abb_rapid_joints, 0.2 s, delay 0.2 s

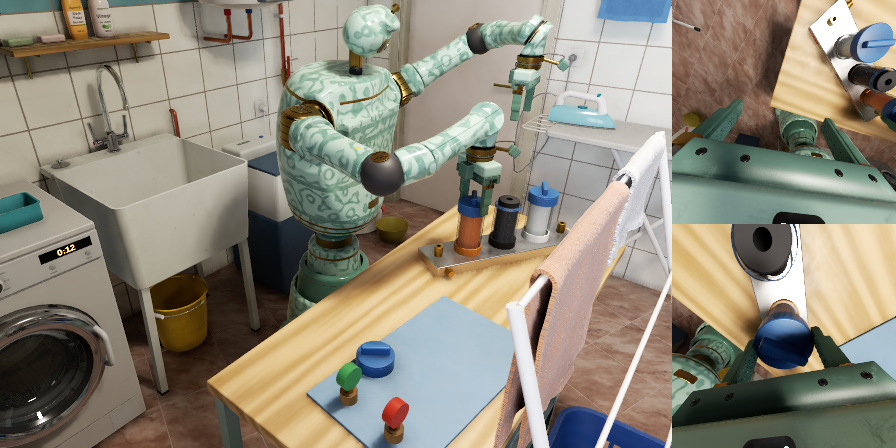R joints 93 24 -74 96 -142 131 147, 491 -86 1013, 1 0 -100, 83 -56 0, 73. L joints 140 43 -111 93 160 -119 87, 484 247 1168, 0 0 -100, 0 -100 0, 110. Torso joints 295. Base. Camera 835 -1160 1539, -51 72 -47, 82 58 -1
T_ROB_R: MoveAbsJ [93.3,23.7,-74.0,96.2,-141.9,131.1,147.3], vmax, fine, tool0;
T_ROB_R: g_MoveTo 72.7;
T_ROB_L: MoveAbsJ [140.0,43.1,-111.0,93.4,159.9,-119.5,87.2], vmax, fine, tool0;
T_ROB_L: g_MoveTo 110.0;
Set_torso [295.1];
Set_base [0.0,0.0,0.0];

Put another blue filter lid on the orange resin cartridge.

T_ROB_R: MoveAbsJ [89.5,22.9,-69.7,96.3,-148.7,136.0,165.8], vmax, fine, tool0;
T_ROB_R: g_MoveTo 63.0;
T_ROB_L: MoveAbsJ [139.7,43.1,-111.0,93.4,159.7,-119.3,87.0], vmax, fine, tool0;
Set_torso [296.3];
Set_base [-0.1,0.0,0.0];
